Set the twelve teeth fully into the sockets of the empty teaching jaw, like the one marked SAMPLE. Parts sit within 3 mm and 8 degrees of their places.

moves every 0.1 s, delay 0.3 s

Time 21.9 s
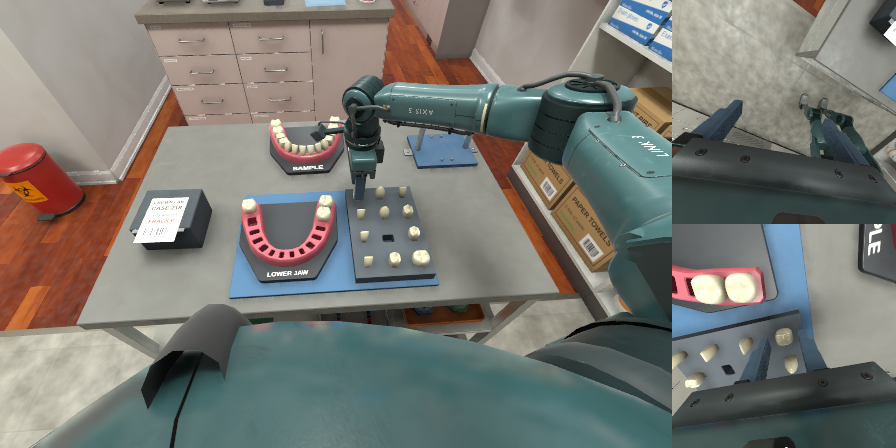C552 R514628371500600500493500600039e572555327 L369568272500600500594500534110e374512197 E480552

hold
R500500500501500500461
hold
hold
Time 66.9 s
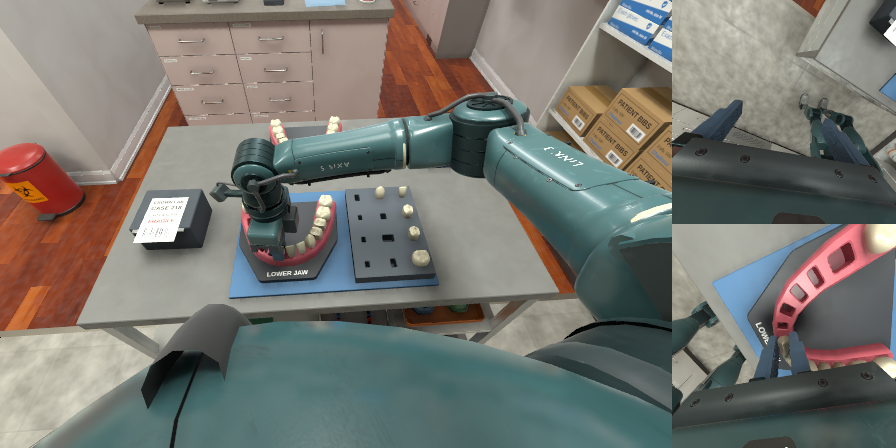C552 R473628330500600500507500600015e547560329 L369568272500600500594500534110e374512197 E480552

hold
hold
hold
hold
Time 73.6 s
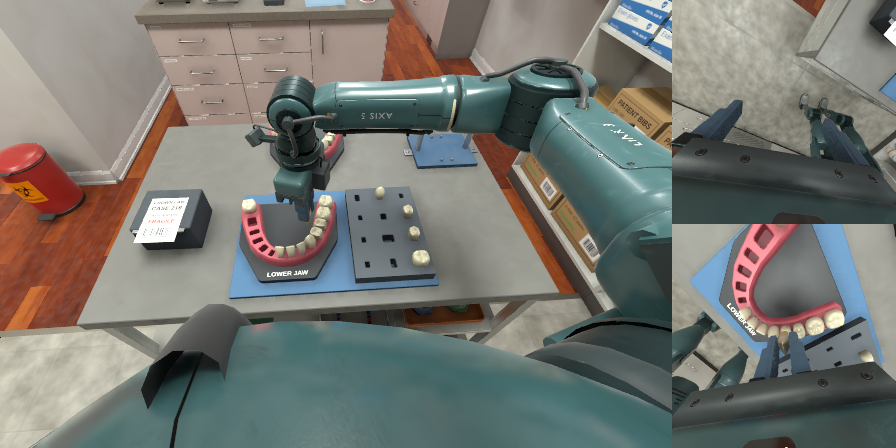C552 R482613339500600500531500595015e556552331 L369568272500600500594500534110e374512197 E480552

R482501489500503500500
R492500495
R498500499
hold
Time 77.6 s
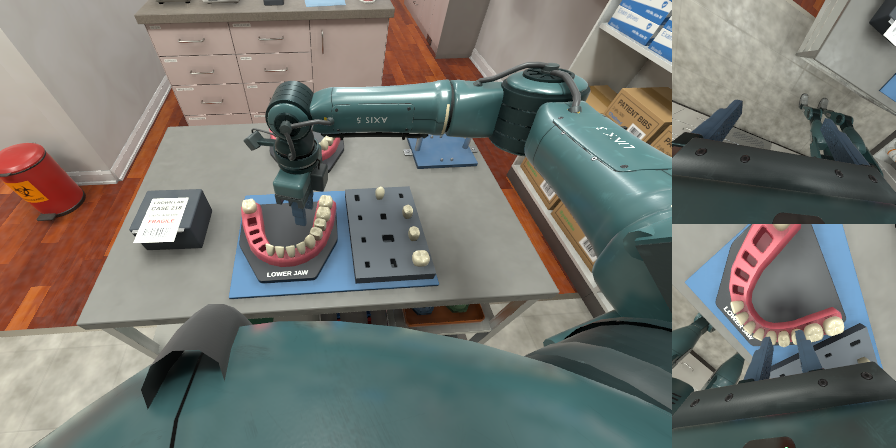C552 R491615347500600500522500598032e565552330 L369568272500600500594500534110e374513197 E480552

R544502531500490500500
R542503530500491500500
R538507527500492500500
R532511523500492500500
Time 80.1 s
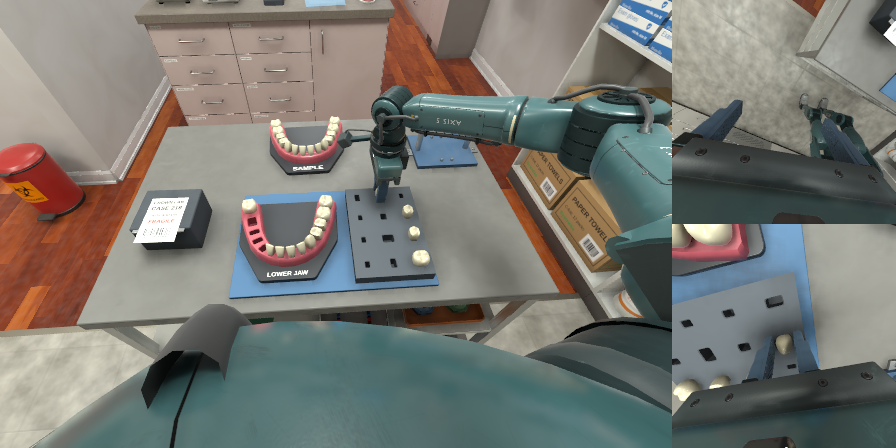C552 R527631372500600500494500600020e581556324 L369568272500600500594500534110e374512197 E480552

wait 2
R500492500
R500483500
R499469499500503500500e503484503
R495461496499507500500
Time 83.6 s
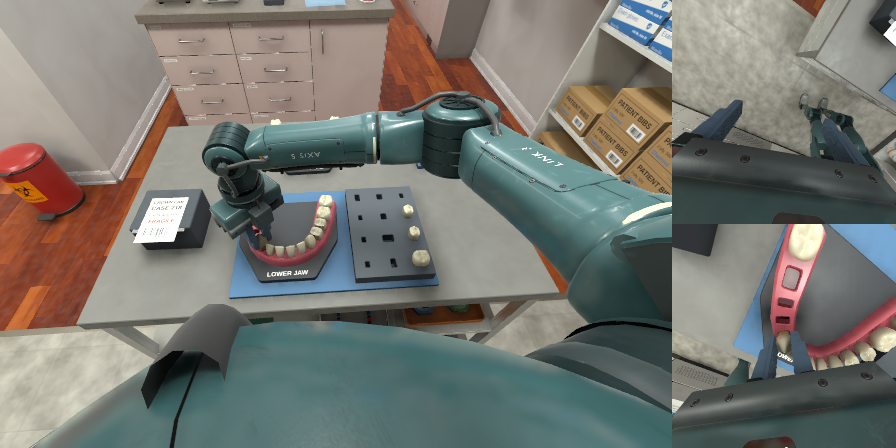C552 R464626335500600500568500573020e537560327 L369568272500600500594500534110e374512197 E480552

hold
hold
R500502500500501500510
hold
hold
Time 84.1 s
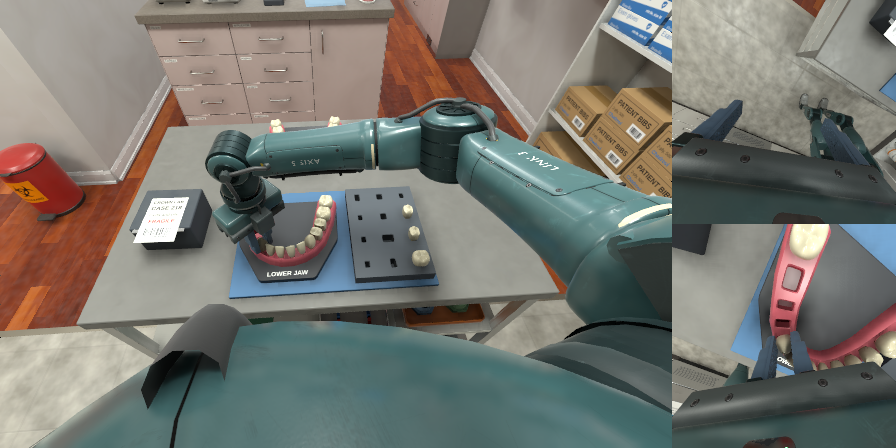C552 R464628335500600500568500573020e537561327 L369568272500600500594500534110e374512197 E480552

hold
R500499500
hold
hold
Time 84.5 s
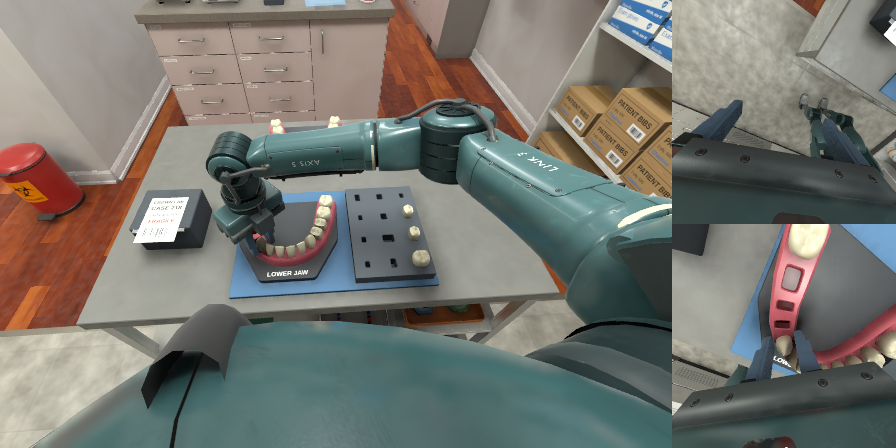C552 R464629335500600500569500573030e537561327 L369568272500600500594500534110e374512197 E480552

hold
hold
hold
hold
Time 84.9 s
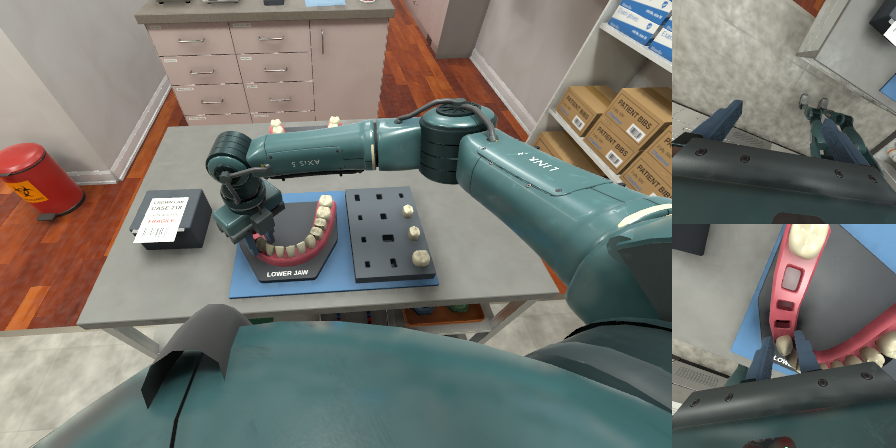C552 R464629335500600500569500573030e537561327 L369568272500600500594500534110e374512197 E480552

hold
R500493500
R500485500500499500500
R504475501500498500500
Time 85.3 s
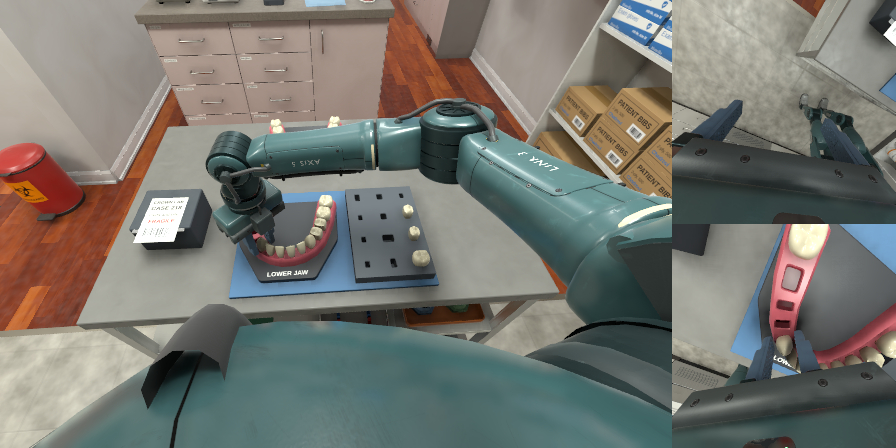C552 R464629335500600500569500573030e537561327 L369568272500600500594500534110e374512197 E480552

R511469501500496500503
R526475503500492500500
R542487505500488500500
R550495506500486500500e550492503
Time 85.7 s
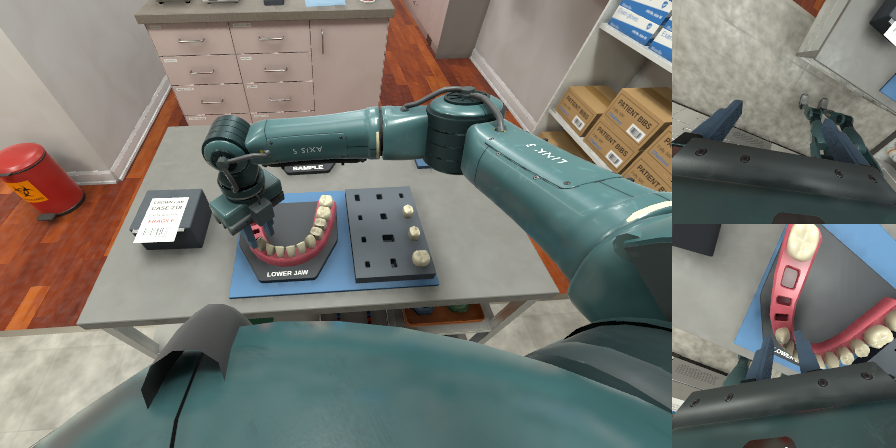C552 R466619335500600500566500575033e541556329 L369568272500600500594500534110e374512197 E480552

R551499505500485500503e548491500
R551501505499485500500
R550501505499485500500
R552502506500485499500
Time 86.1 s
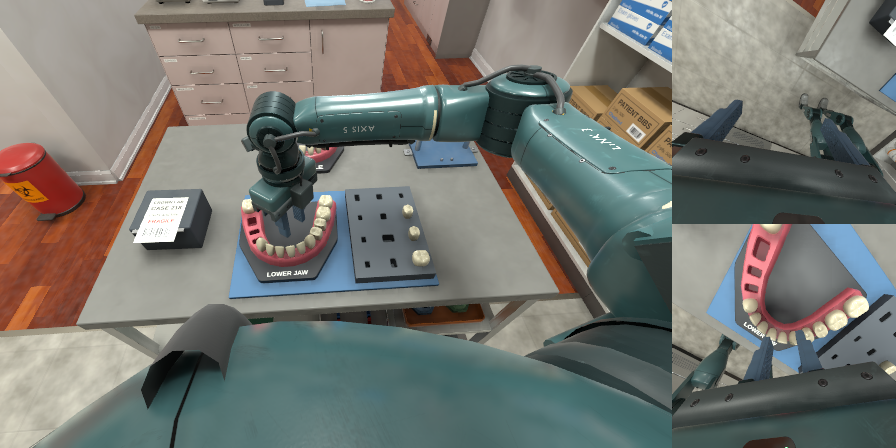C552 R489615337500600501548500588036e560552330 L369568272500600500594500534110e374512197 E480552

R551502506500485499503
R550501506500486500500
R551501505500486500500
R551502505500485499500
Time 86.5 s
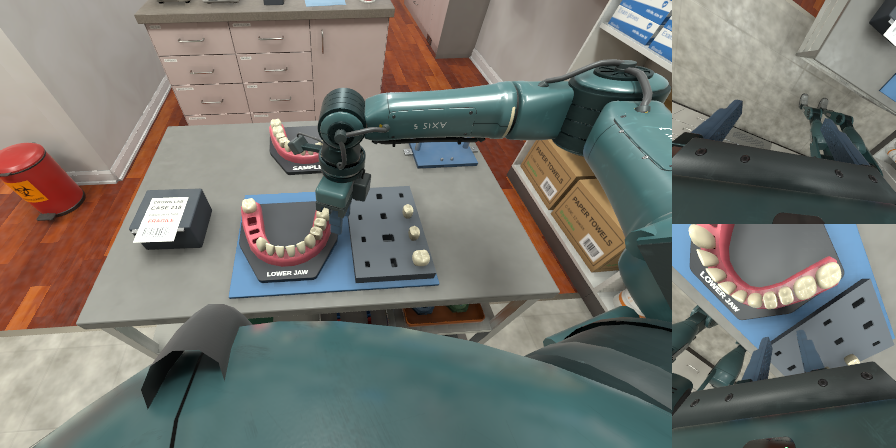C552 R509615339500600500529500596039e581550325 L369568272500600500594500534110e374512197 E480552

R550503506499485499500
R543507505499487500500
R535511504500489500503
R522514503500492500500
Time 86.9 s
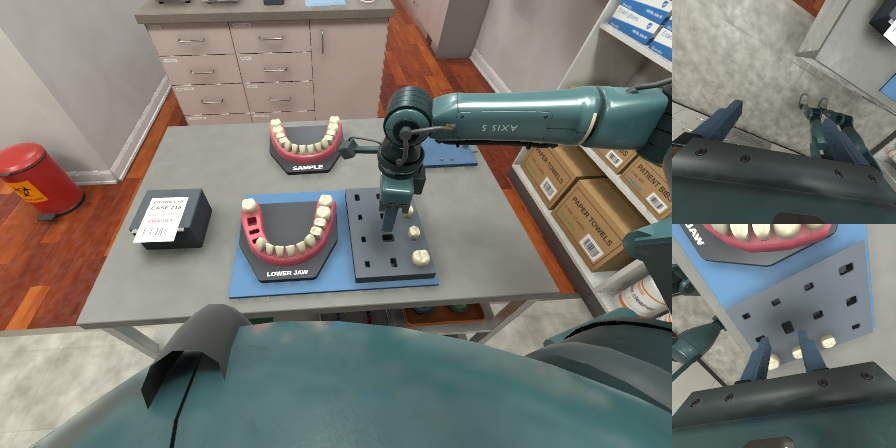C552 R531616342500600500507500600039e599547315 L369568272500600500594500534110e374512197 E480552

R510513501500494500500
R503508501
hold
hold
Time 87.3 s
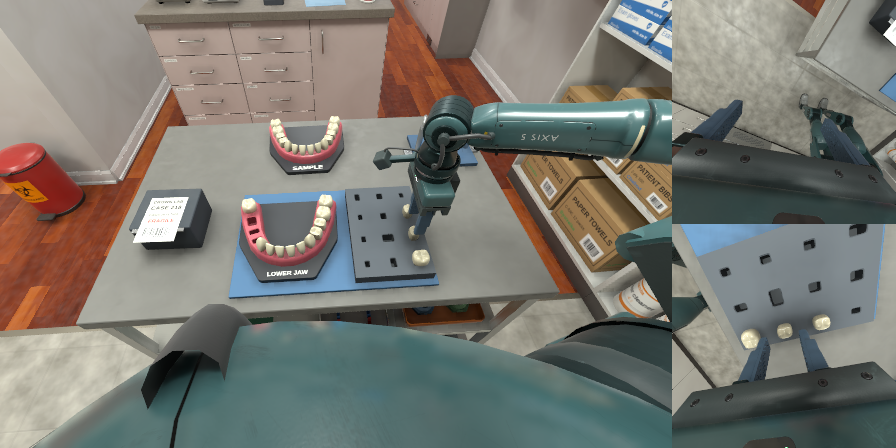C552 R541621343500600500494500600042e606548310 L369568272500600500594500534110e374512197 E480552

hold
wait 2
R499506500
R499512499
R499516499
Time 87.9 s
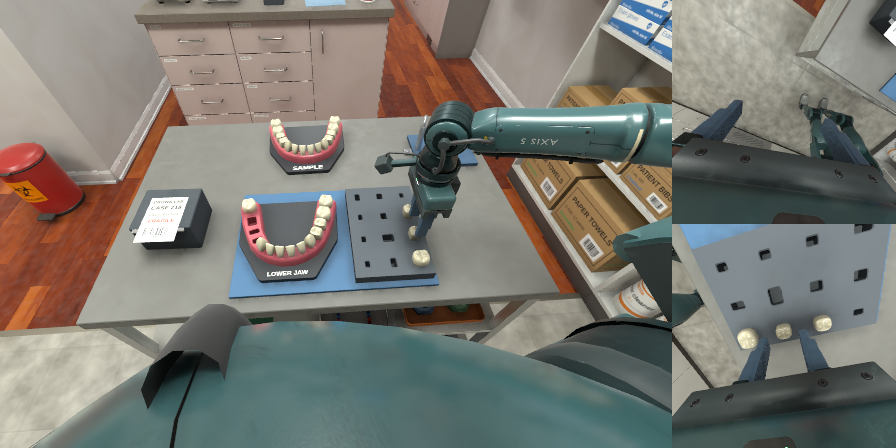C552 R542622343500600500494500600042e606548310 L369568272500600500594500534110e374512197 E480552

R500516500e496502503
R500514501
R500509501
R500506499
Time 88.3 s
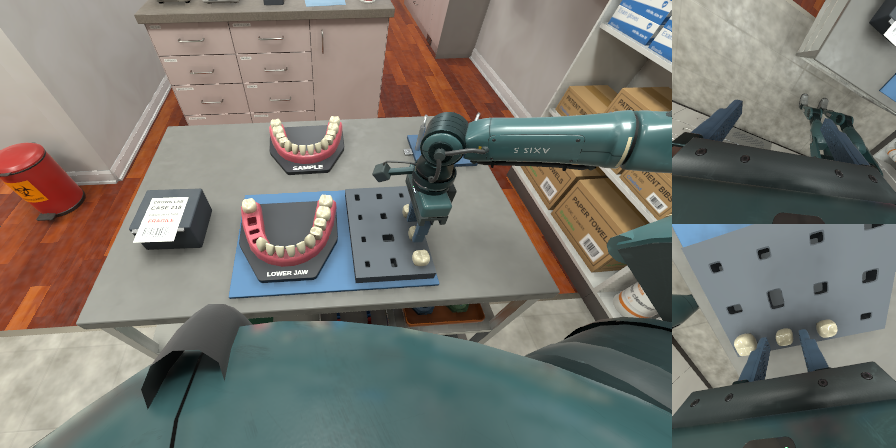C552 R541628343500600500494500600042e605550310 L369568272500600500594500534110e374512197 E480552

hold
R500500500
R500499500500500500460
R500499500500500500460
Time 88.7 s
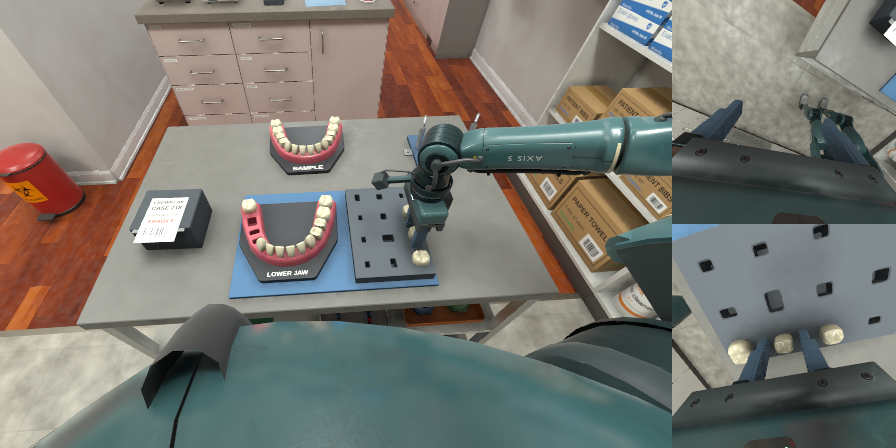C552 R541631343500600500494500600042e604550311 L369568272500600500594500534110e374512197 E480552

R500500500500500500463
hold
hold
hold
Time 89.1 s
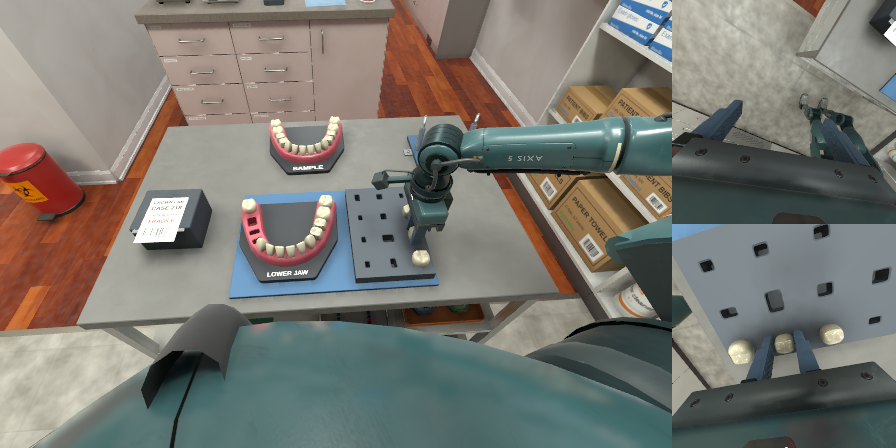C552 R541631343500600500494500600024e604550311 L369568272500600500594500534110e374512197 E480552

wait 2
R500492500
R500483500
R498470500500504500500
R494461500500508500500
R481463499500513499500
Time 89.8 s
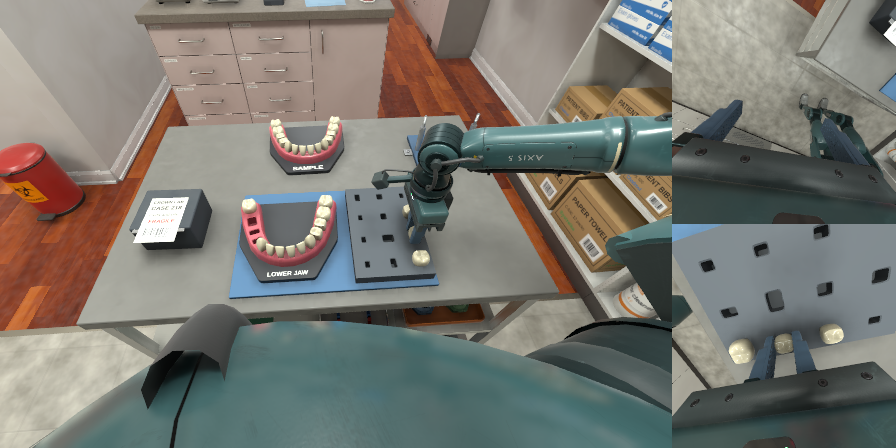C552 R541629343500600500494500600023e605549310 L369568272500600500594500534110e374512197 E480552

R467471498500517499500
R455485498500519500500
R449496498500519500500e461502527
R448501498500519500500
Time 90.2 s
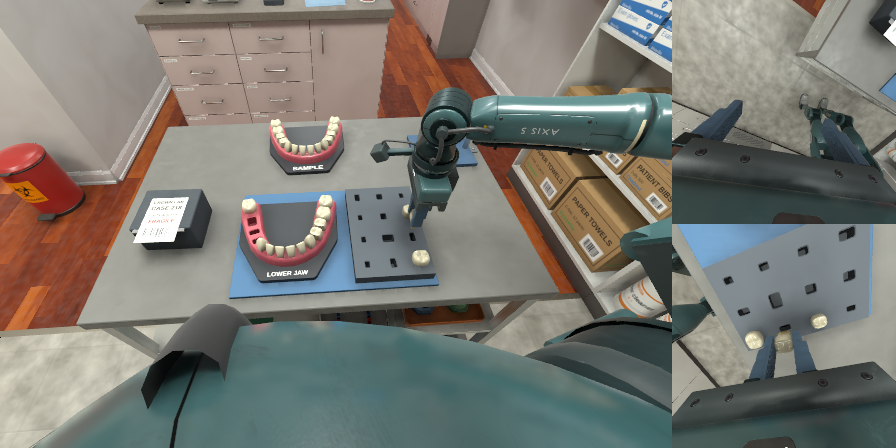C552 R535614343500600500509500600023e601546314 L369568272500600500594500534110e374512197 E480552

R448501498500520500500
R448502497500520500500
R448502497500519501500
R447501498501519501500
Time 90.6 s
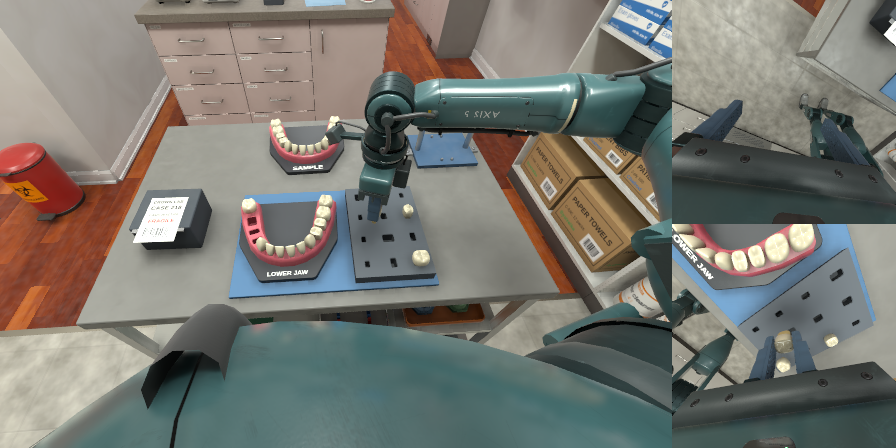C552 R511612342501600500540500591023e583548325 L369568272500600500594500534110e374512197 E480552

R448501498501519500500
R448501497500519500500
R448501497500519501500
R451501498500518501500
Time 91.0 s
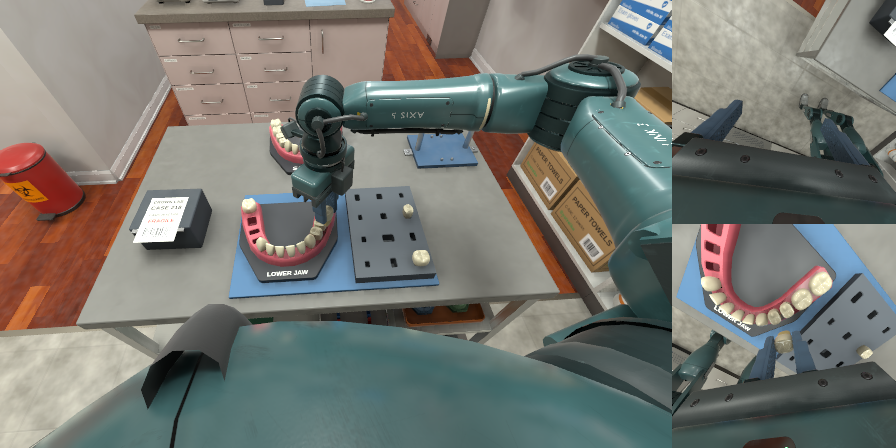C552 R491612341500600500562500578023e561551330 L369568272500600500594500534110e374512197 E480552

R456501498500516500500
R467501498500512500500
R479501499501508500500
R491500500
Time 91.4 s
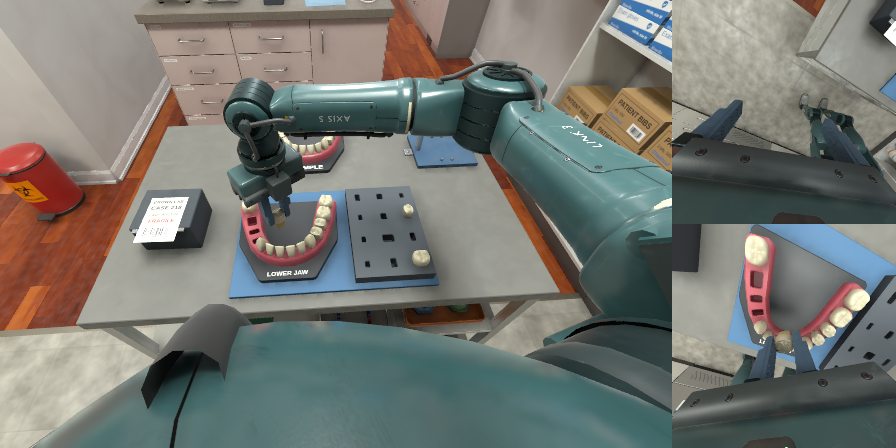C552 R469613340500600499581500558023e540552329 L369568272500600500594500534110e374512197 E480552

R498500500
R500500500500500501500
hold
R500501500
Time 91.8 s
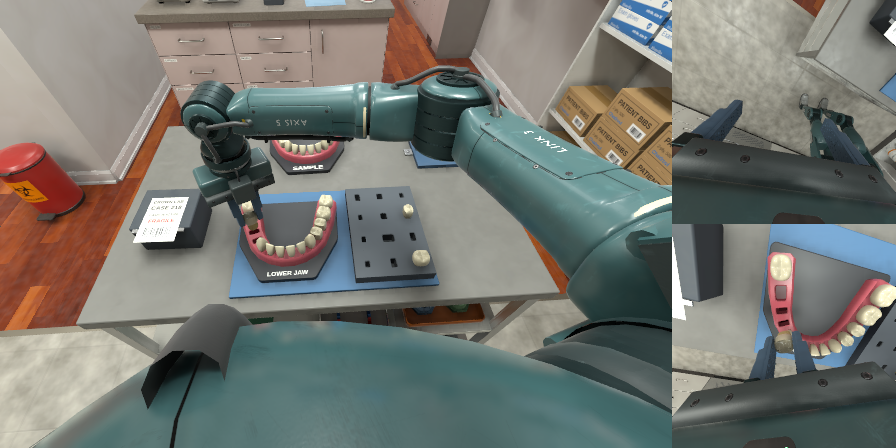C552 R461613340501600500587499550023e534552328 L369568272500600500594500534110e374512197 E480552

R500506500
R500513500
R500519500
R500522500
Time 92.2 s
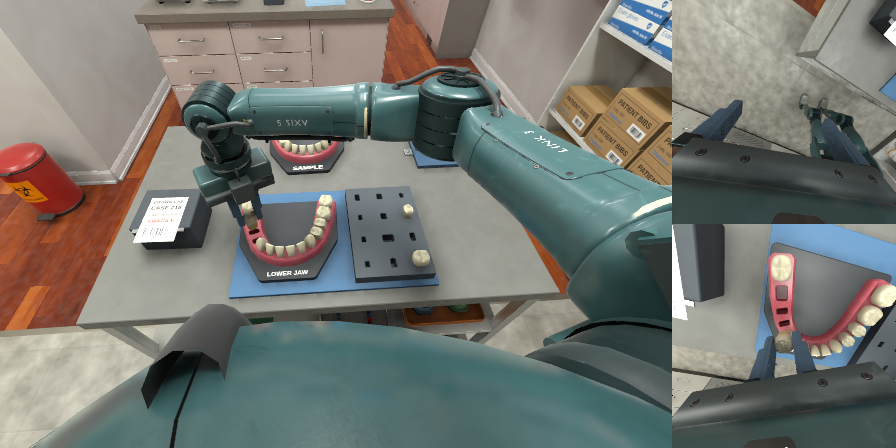C552 R461613340500600500587500550023e535553328 L369568272500600500594500534110e374512197 E480552

R500519500
R500514500
R499512500
R500511500
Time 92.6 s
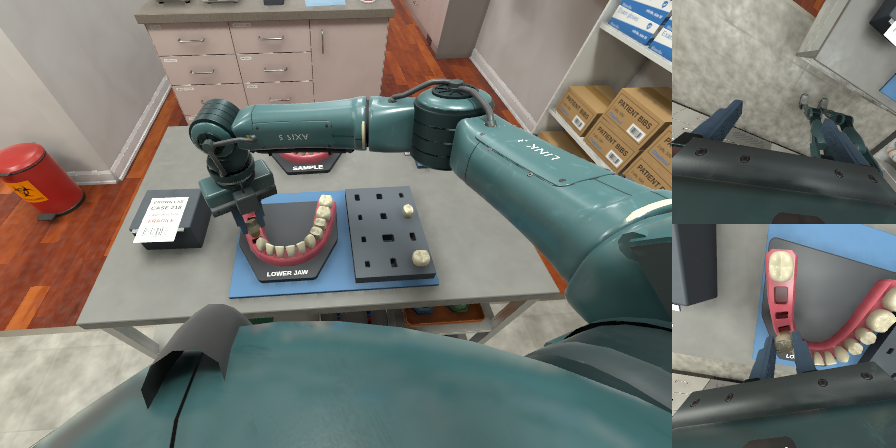C552 R461622339500600500587500550023e534557327 L369568272500600500594500534110e374512197 E480552

R500510500
R500509500
R500505500
R500503500
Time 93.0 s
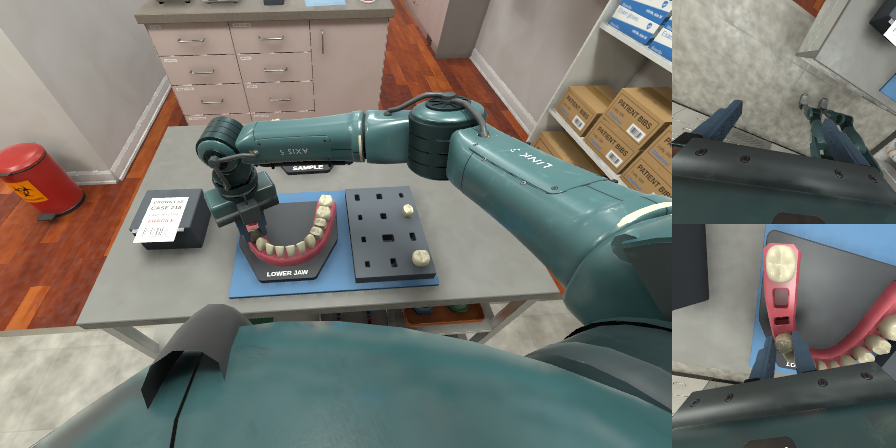C552 R461627339500600500587500550023e533559326 L369568272500600500594500534110e374512197 E480552

hold
hold
R500503500500500500511
hold
hold
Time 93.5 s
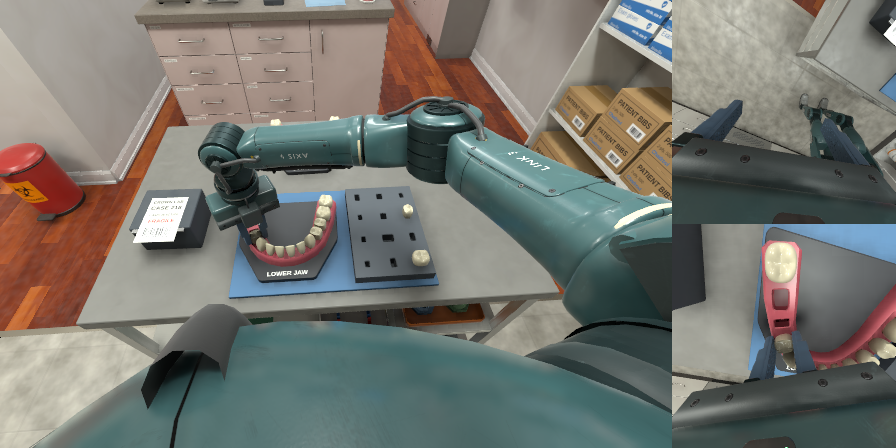C552 R461628340500600500587500550024e533560326 L369568272500600500594500534110e374512197 E480552

hold
hold
hold
hold
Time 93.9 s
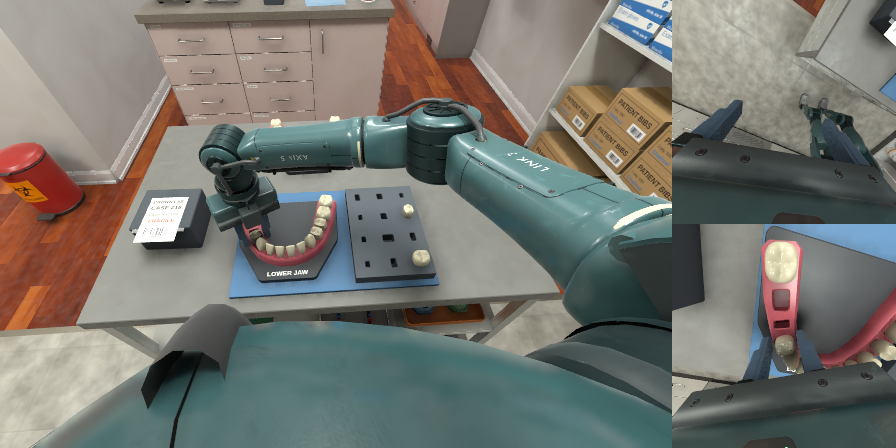C552 R461629339500600500587500550034e533560326 L369568272500600500594500534110e374512197 E480552

R500492500
R501483501
R507472502500497500500
R515467503500493500500
R530475507500487500500
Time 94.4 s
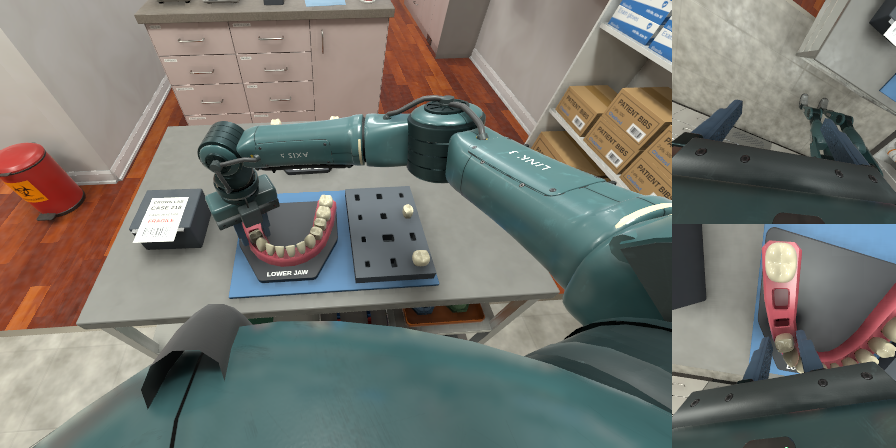C552 R461625340500600500587500550034e534558327 L369568272500600500594500534110e374512197 E480552

R543490510499483500503
R550498512499481500500
R550500512500481500500
R550501512500481500500
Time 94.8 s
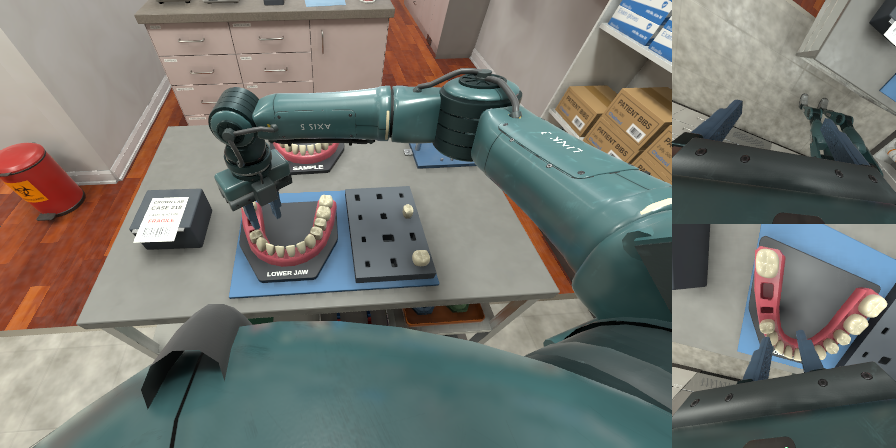C552 R473615342500600500577500564037e547553330 L369568272500600500594500534110e374512197 E480552

R550501512500480499500
R550502512500480499500e542492493
R550501512500481500503
R550501512500481500500
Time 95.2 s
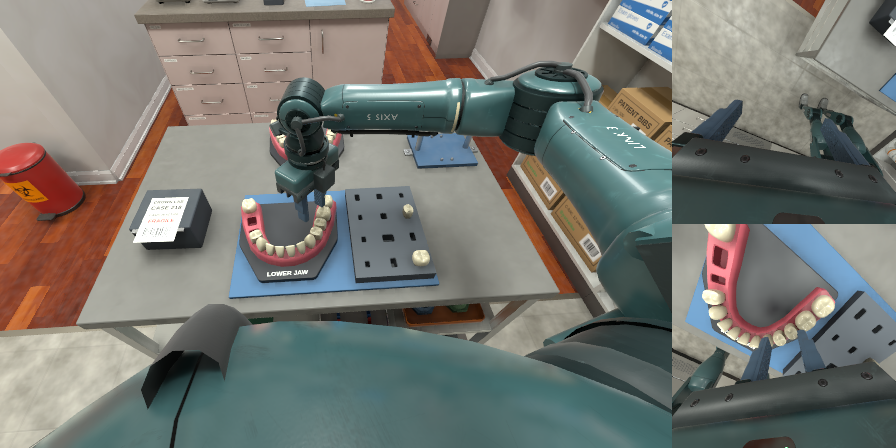C552 R495616347500600500555500584037e567551329 L369568272500600500594500534110e374512197 E480552

R550501512500481500500
R550501511499481500500
R549502511499481500500
R546506511500481500500
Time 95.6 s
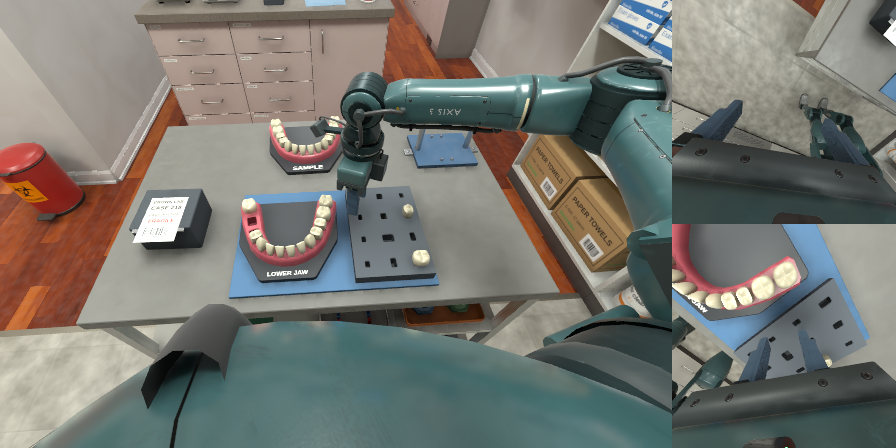C552 R517616352500600501528500596040e585549324 L369568272500600500594500534110e374512197 E480552

R540510510500483500500
R526513507500487499500
R513514503500492499500
R504509501500496500500
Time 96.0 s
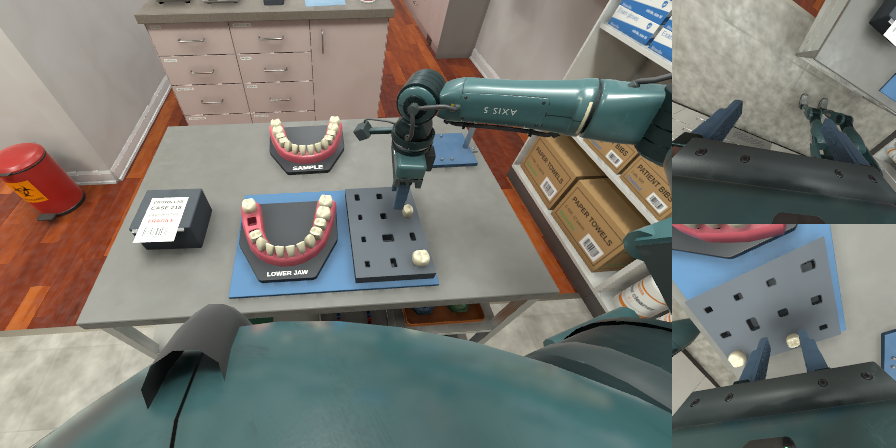C552 R537618357499600500501500600040e598548316 L369568272500600500594500534110e374512197 E480552

hold
R500500500
hold
R500501500
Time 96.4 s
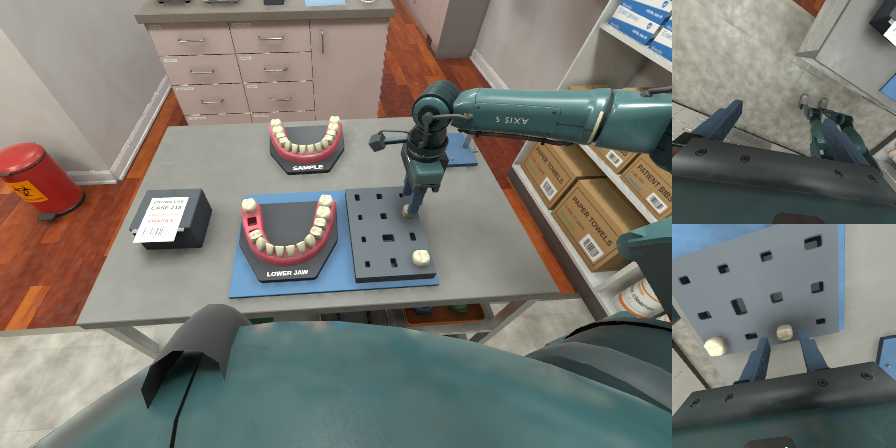C552 R540622358500600500494500600040e599549315 L369568272500600500594500534110e374512197 E480552

R500505500
R500511500
R500515500
R500517500
R500515500
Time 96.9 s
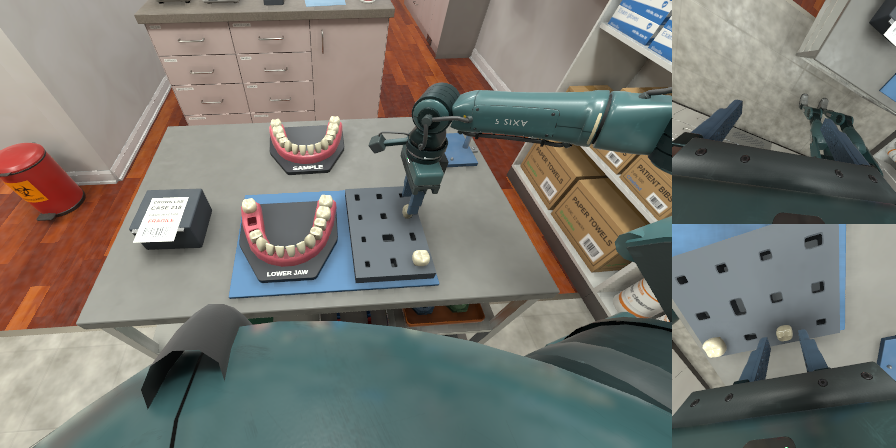C552 R541624358500600500494500600040e599550315 L369568272500600500594500534110e374512197 E480552

R499511500e497500502
hold
R500501501
hold
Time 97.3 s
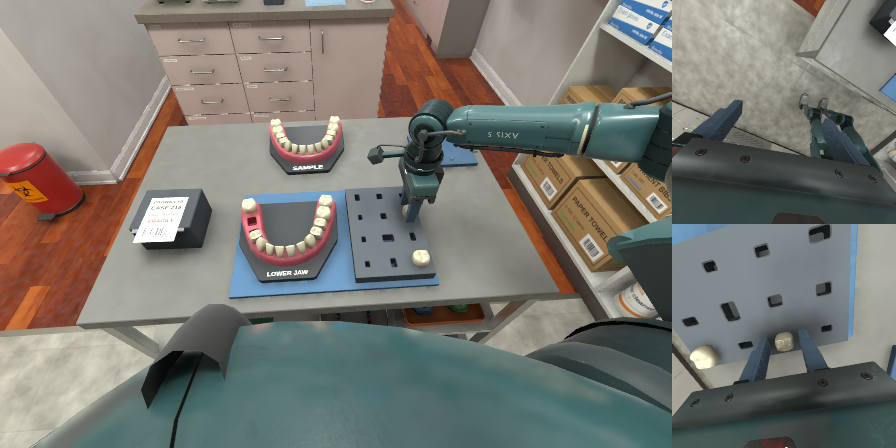C552 R540631358500600500494500600040e597552316 L369568272500600500594500534110e374512197 E480552

R500500500500500500460
hold
hold
hold
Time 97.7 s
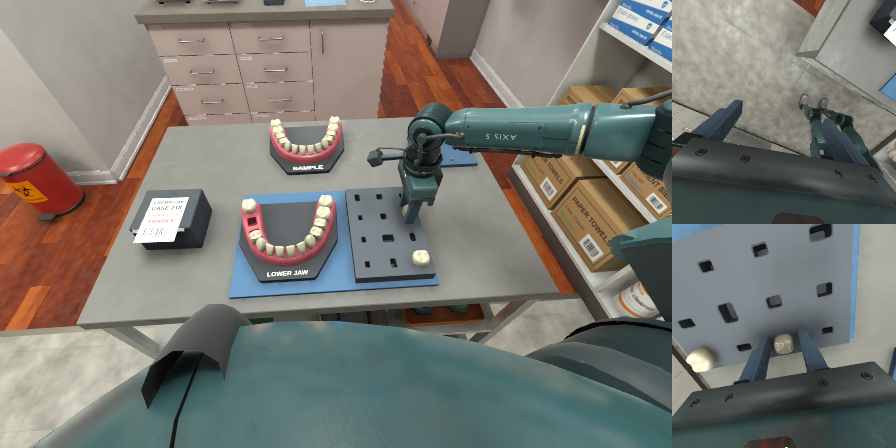C552 R540631358500600500494500600034e597551316 L369568272500600500594500534110e374512197 E480552

hold
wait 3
R501492500
R500483500
R499471500500504500500
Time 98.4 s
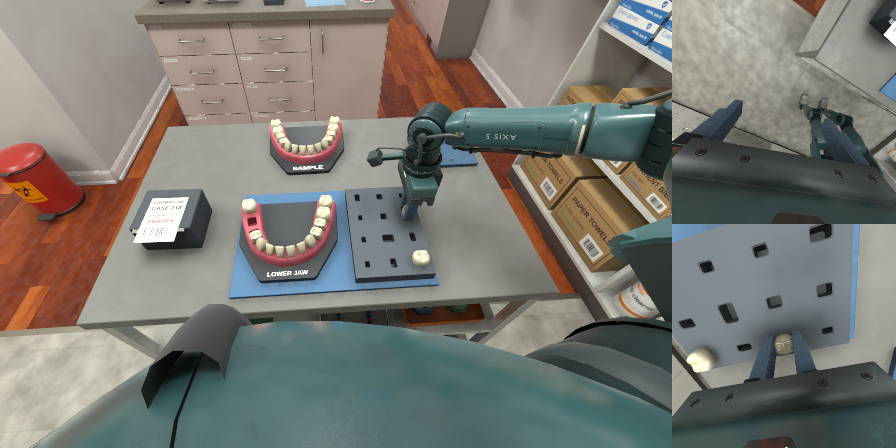C552 R540631358500600500494500600023e597551316 L369568272500600500594500534110e374512197 E480552

R496462499500508500500
R485463497500513499500
R472471495500517499500
R460484493500519500500
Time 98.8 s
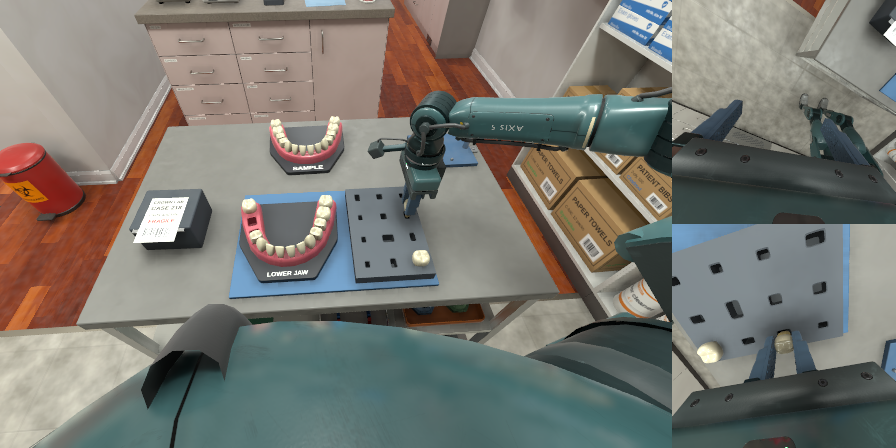C552 R540622358500600500498500600023e599547315 L369568272500600500594500534110e374512197 E480552

R455495493500519500500
R454500493500519500500
R453501492500519500500
R453502492500519500500e463502515
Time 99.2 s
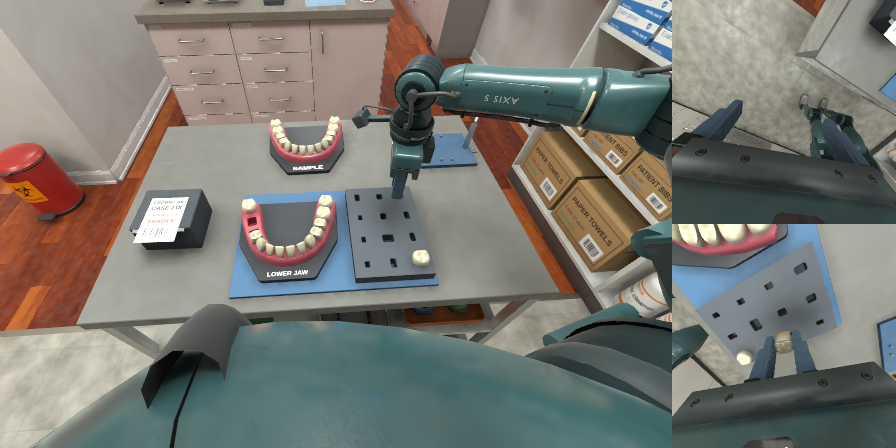C552 R527612355500600500523500597023e590547321 L369568272500600500594500534110e374512197 E480552

R454502492500519500500
R454501493500519500500
R454500493500519500500
R453501492500519501500
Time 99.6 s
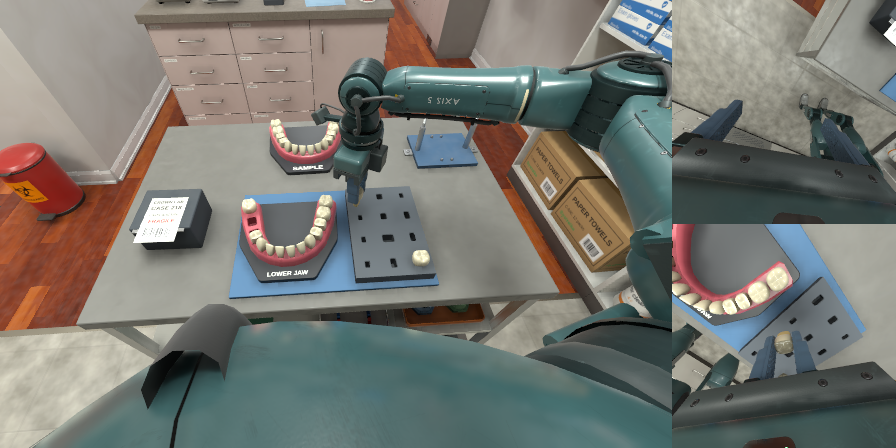C552 R506612352500600500550500587023e574548328 L369568272500600500594500534110e374512197 E480552

R453501492501519501500
R454501492501519500500
R454501492500519500500
R455501493500518500500
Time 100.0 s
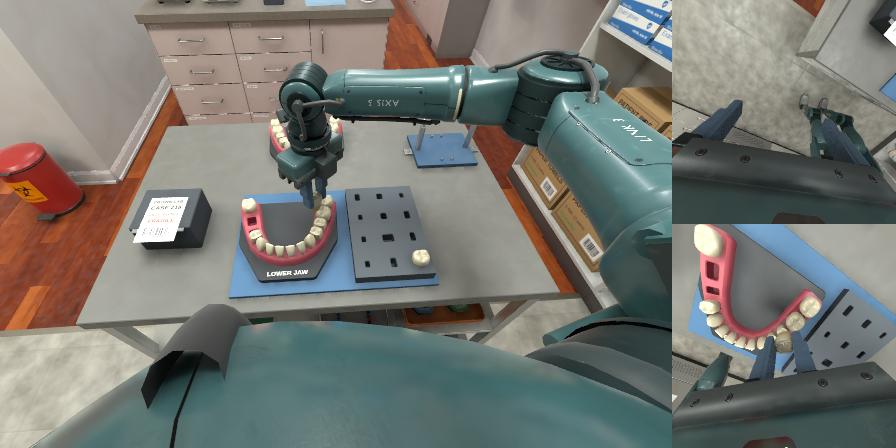C552 R483612349500600500575500567023e555550331 L369568272500600500594500534110e374512197 E480552

R458501493500516500500
R469501495500512500500
R480500497501508501500
R491500499501504501500
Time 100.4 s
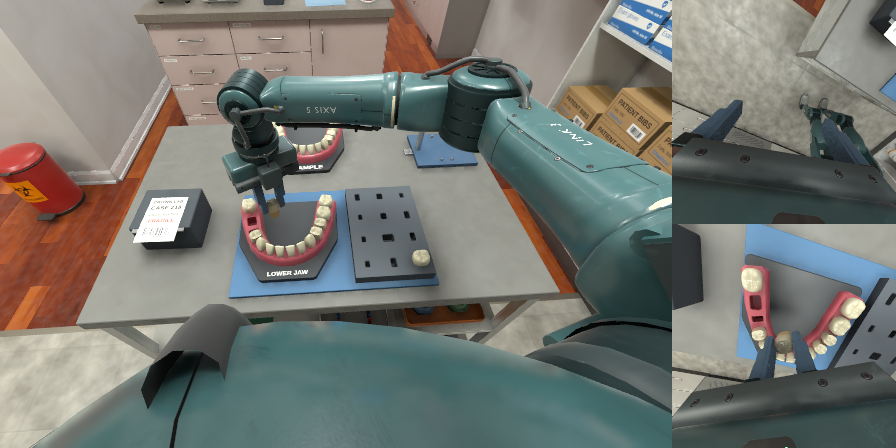C552 R466613346501600500588500547023e536551329 L369568272500600500594500534110e374512197 E480552

R497500500
hold
hold
R500506500
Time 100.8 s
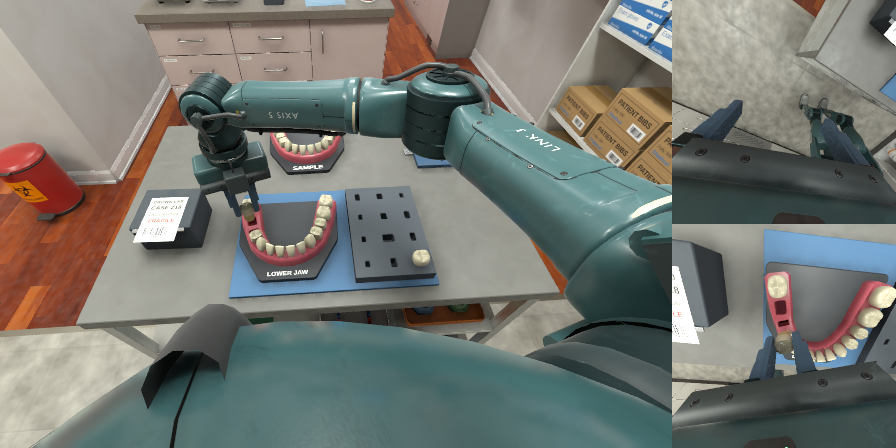C552 R458613345500600500593500537023e531551327 L369568272500600500594500534110e374512197 E480552

R501513501
R500519501
R500522500
R500520500
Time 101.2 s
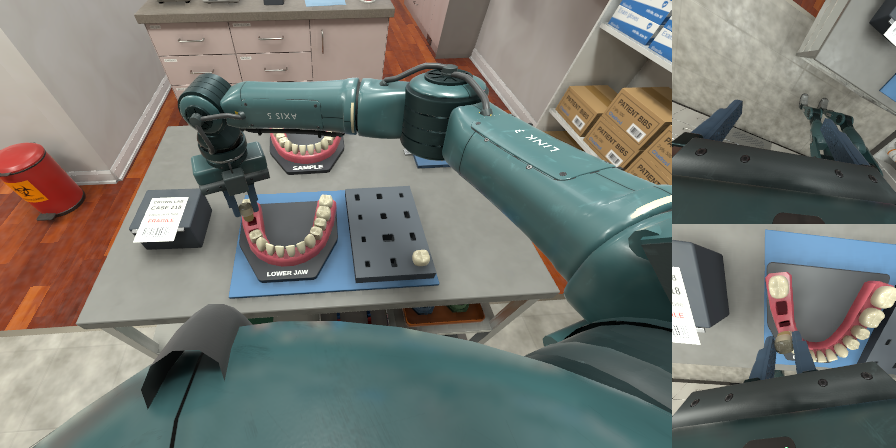C552 R458615345500600500593500537023e531553327 L369568272500600500594500534110e374512197 E480552

R500514500
R500512500
R500511500
R500510500
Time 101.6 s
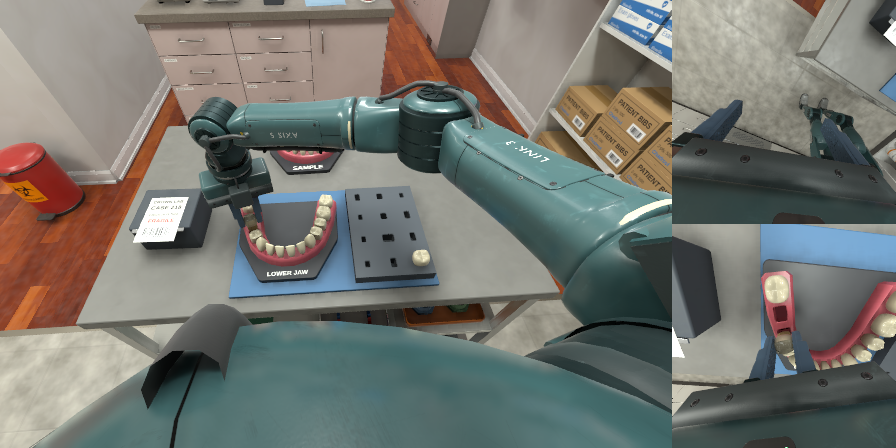C552 R458623345500600500593500537023e530557326 L369568272500600500594500534110e374512197 E480552

R500509500
R500505500
hold
R500503500
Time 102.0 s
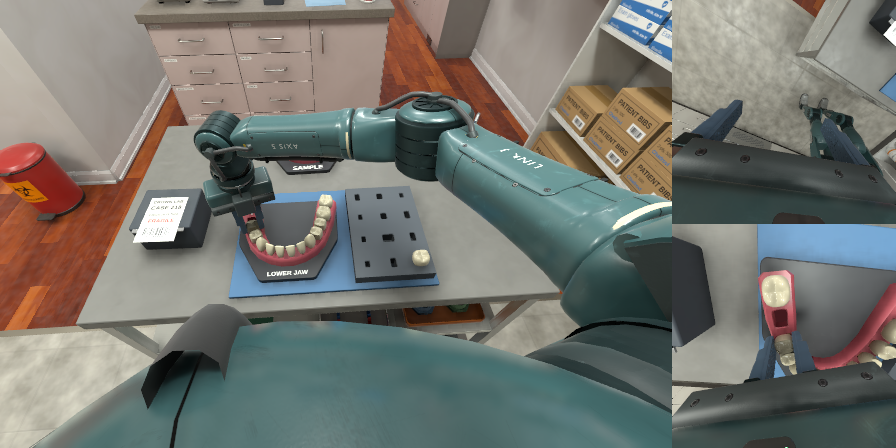C552 R458628345500600500593500537023e529559325 L369568272500600500594500534110e374512197 E480552

hold
R500503500499500500511
hold
hold
hold
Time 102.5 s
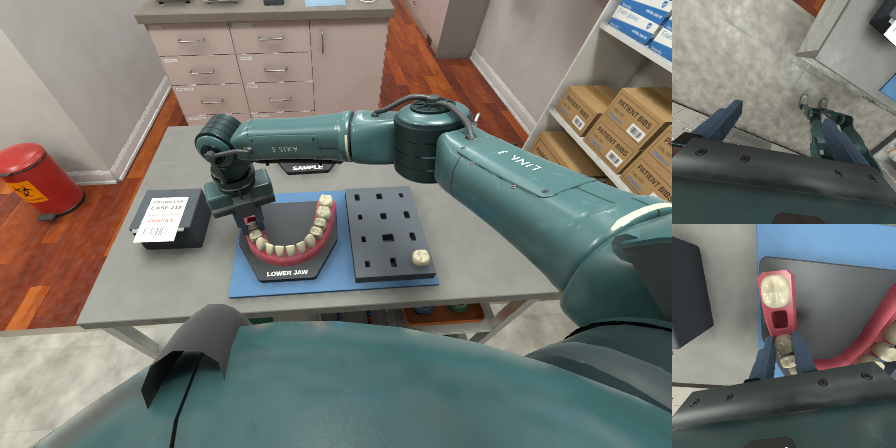C552 R458628345500600500593500537026e529559325 L369568272500600500594500534110e374512197 E480552

hold
hold
hold
R500492500
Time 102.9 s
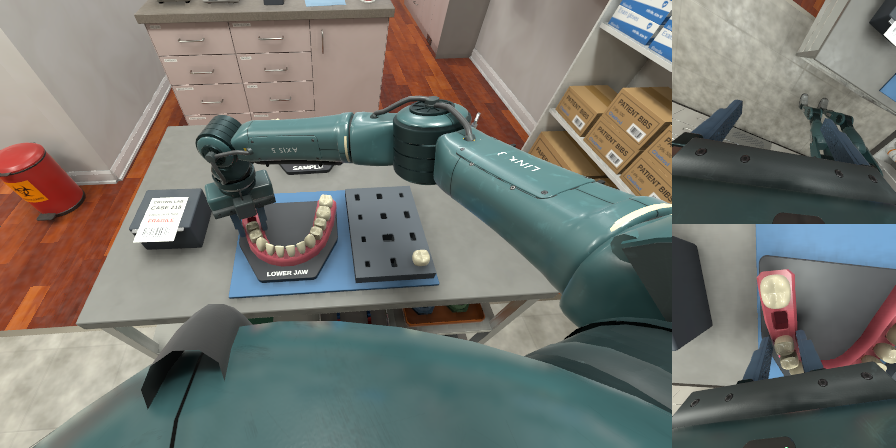C552 R458629345500600500593500538034e529559325 L369568272500600500594500534110e374512197 E480552

R501482500
R506472499500497500500
R513468497500493500500
R527476495500488500500
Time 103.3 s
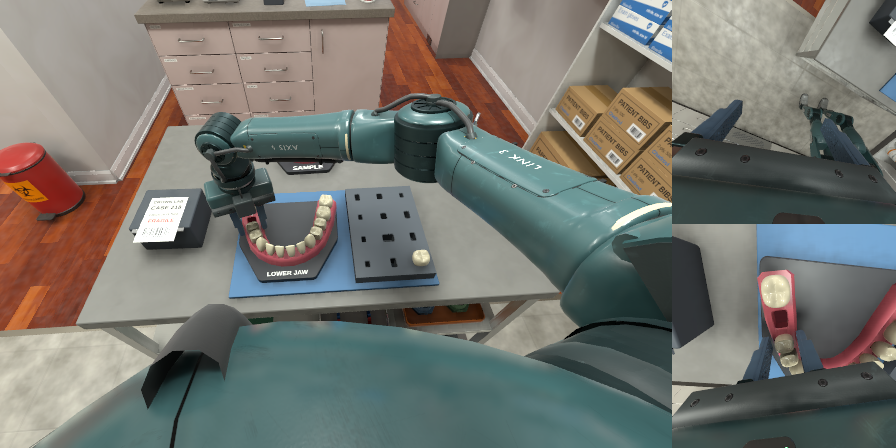C552 R458625345500600500593500538034e530557326 L369568272500600500594500534110e374512197 E480552

R540489492500484500503
R547497491500481500500
R547500491500481500500
R547502491500481499500
